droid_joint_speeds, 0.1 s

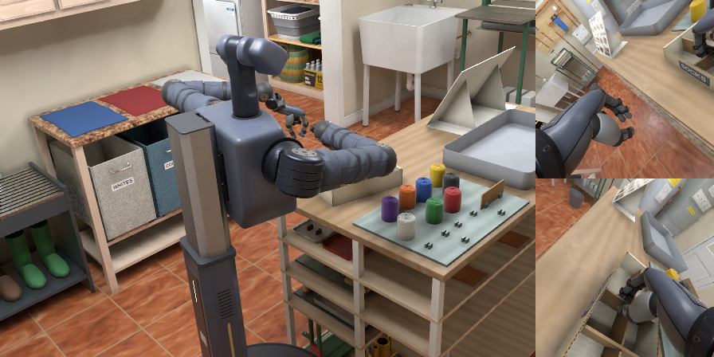R joints 74 -12 -92 77 33 -88 92, 516 183 55, 6 0 -100, 100 -1 6, 0, tips 15 39 123, 23 53 125, 7 52 125, -10 43 56, -22 42 51. L joints 77 99 -84 119 72 -44 25, 451 439 132, 6 -2 -100, -100 6 -6, 15, tips 15 -32 125, 24 -61 126, 6 -62 126, -10 -40 66, -22 -39 59. Torso joints 673. Base. Camera -542 -1297 973, 39 80 -45, 87 -48 -9

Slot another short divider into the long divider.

[0.00, 0.00, 0.00, -0.01, 0.00, 0.01, 0.00, 1.00, -0.002, -0.015, 0.007, 0.003, 0.010, 0.007, -0.001, 0.009, 0.008, 0.000, 0.000, 0.000, 0.000, 0.000, 0.000, 0.00, 0.00, 0.00, 0.00, 0.00, 0.00, 0.00, 0.83, 0.000, 0.014, 0.000, 0.000, -0.015, 0.000, 0.000, -0.010, 0.000, 0.000, 0.000, 0.000, 0.000, 0.000, 0.000, 0.000, 0.000, 0.000, 0.00]
